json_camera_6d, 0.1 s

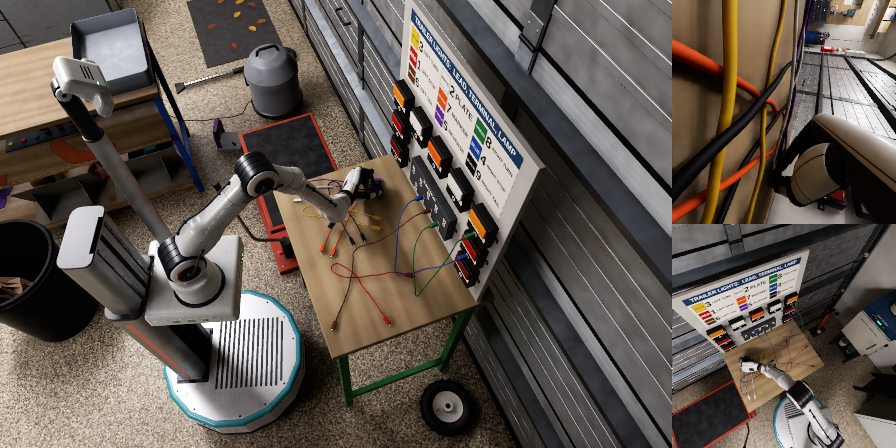R 162 -140 1907, 86 2 52, -29 -81 52, 0, tips 21 51 177, 22 83 179, 9 62 106, -14 57 93, -30 55 84. Base. Camera 1564, -5 -53 -85
{"arm": {"position": [0.162, -0.140, 1.907], "rotation": [-0.429, 0.591, 0.684, -0.288, -0.806, 0.517], "gripper": 0.000, "thumb": [0.021, 0.051, 0.177], "index": [0.022, 0.083, 0.179], "middle": [0.009, 0.062, 0.106], "ring": [-0.014, 0.057, 0.093], "little": [-0.030, 0.055, 0.084]}, "base": [0.000, 0.000, 0.000]}

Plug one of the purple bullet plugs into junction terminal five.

{"arm": {"position": [0.162, -0.138, 1.909], "rotation": [-0.432, 0.592, 0.680, -0.286, -0.805, 0.519], "gripper": 0.000, "thumb": [0.023, 0.069, 0.170], "index": [0.026, 0.061, 0.171], "middle": [0.009, 0.062, 0.102], "ring": [-0.014, 0.057, 0.090], "little": [-0.030, 0.056, 0.080]}, "base": [0.000, 0.000, 0.000]}
